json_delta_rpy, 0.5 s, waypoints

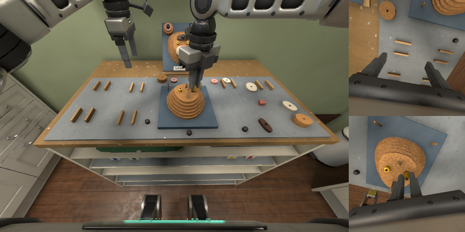R 461 -69 113, -1 0 -100, 52 -86 -1, 14. L 560 160 160, 0 0 -100, -100 0 0, 90. Base. Head 0 50. Camera 117 0 352, 64 0 -77, 0 -100 0

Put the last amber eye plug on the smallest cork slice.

{"right": {"position": {"x": 0.0, "y": 0.5, "z": -5.4}, "grip": 0.00}, "left": {"position": {"x": -0.2, "y": 0.1, "z": 0.2}}}
